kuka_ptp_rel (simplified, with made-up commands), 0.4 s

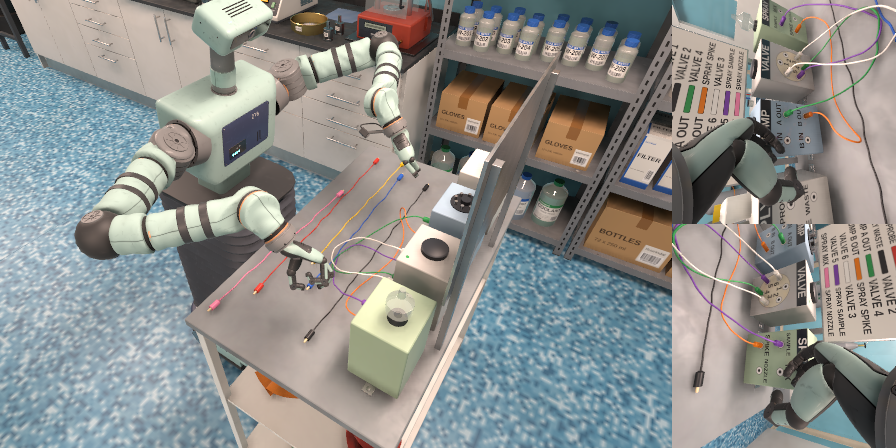R joints 66 84 -45 114 86 -74 23, 555 -320 168, 31 -39 -87, 77 63 0, 12, tips 15 22 91, 15 57 91, 5 36 62. L joints 104 69 -84 116 82 -73 50, 550 163 170, 32 36 -88, -74 68 1, 12, tips 14 -22 90, 14 -57 91, 5 -36 62. Torso joints 226. Base. Camera 886 -756 864, -39 62 -68, 84 54 1

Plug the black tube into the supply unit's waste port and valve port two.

R: PTP_REL {A1 -1.77, A2 -4.44, A3 -4.41, A4 2.24, A5 -11.17, A6 -8.91, A7 21.33}
R: GRIP(12.3)
L: PTP_REL {A1 -4.62, A2 3.49, A3 -3.45, A4 2.32, A5 -6.56, A6 -6.15, A7 15.08}
L: GRIP(12.4)
